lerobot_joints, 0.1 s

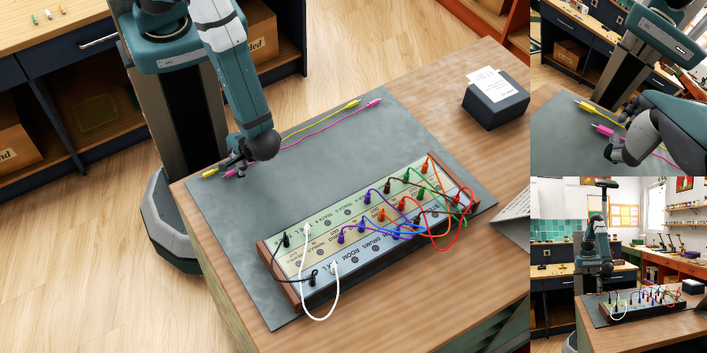R joints -9 49 103 66 -164, 417 34 34, -2 -17 -98, -100 6 1, 12, tips 17 28 107, 17 67 107, 6 43 74. Torso joints 705. Base. Camera 1245 -135 1147, -56 16 -81, 38 92 -7
{"j1.pos": -9.3, "j2.pos": 49.4, "j3.pos": 102.7, "j4.pos": 66.4, "j5.pos": -163.6, "grip.pos": 12, "thumb_x.pos": 17.0, "thumb_y.pos": 28.0, "thumb_z.pos": 106.7, "index_x.pos": 17.3, "index_y.pos": 66.7, "index_z.pos": 107.5, "middle_x.pos": 6.4, "middle_y.pos": 43.3, "middle_z.pos": 73.8, "t1.pos": 705.5, "forward.pos": 0.0, "left.pos": 0.0, "turn_left.pos": 0.0}

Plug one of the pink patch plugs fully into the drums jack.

{"j1.pos": -8.8, "j2.pos": 52.0, "j3.pos": 101.9, "j4.pos": 64.4, "j5.pos": -163.5, "grip.pos": 13, "thumb_x.pos": 17.0, "thumb_y.pos": 27.5, "thumb_z.pos": 106.6, "index_x.pos": 17.1, "index_y.pos": 66.5, "index_z.pos": 107.5, "middle_x.pos": 6.4, "middle_y.pos": 43.3, "middle_z.pos": 73.9, "t1.pos": 705.6, "forward.pos": 0.0, "left.pos": 0.0, "turn_left.pos": 0.0}
